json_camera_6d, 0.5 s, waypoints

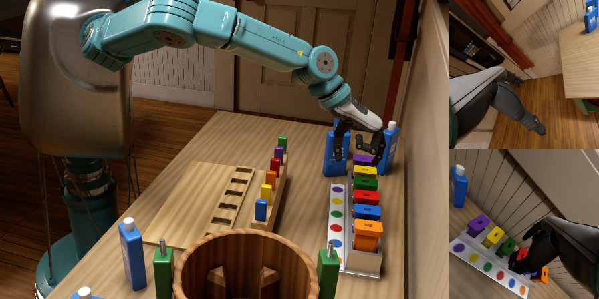R 279 17 931, 1 88 47, 97 11 -22, 39, tips 16 9 124, 16 83 125, 6 44 68. L -103 -425 1458, 0 88 48, -96 14 -26, 96, tips 15 12 123, 21 -106 124, 4 -106 125. Base. Camera 628, 0 -88 -48
{"right": {"position": [0.279, 0.017, 0.931], "rotation": [0.250, -0.458, 0.853, 0.968, 0.110, -0.225], "gripper": 0.039, "thumb": [0.016, 0.009, 0.124], "index": [0.016, 0.083, 0.125], "middle": [0.006, 0.044, 0.068]}, "left": {"position": [-0.103, -0.425, 1.458], "rotation": [0.289, 0.458, -0.841, -0.957, 0.136, -0.255], "gripper": 0.096, "thumb": [0.015, 0.012, 0.123], "index": [0.021, -0.106, 0.124], "middle": [0.004, -0.106, 0.125]}, "base": [0.000, 0.000, 0.000]}

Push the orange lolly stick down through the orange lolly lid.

{"right": {"position": [0.171, -0.016, 0.913], "rotation": [0.259, -0.456, 0.852, 0.966, 0.122, -0.228], "gripper": 0.040, "thumb": [0.015, 0.009, 0.124], "index": [0.015, 0.084, 0.125], "middle": [0.006, 0.044, 0.074]}, "left": {"position": [-0.103, -0.425, 1.457], "rotation": [0.289, 0.459, -0.840, -0.957, 0.136, -0.255], "gripper": 0.096, "thumb": [0.015, 0.012, 0.123], "index": [0.021, -0.106, 0.124], "middle": [0.004, -0.106, 0.125]}, "base": [0.000, 0.000, 0.000]}
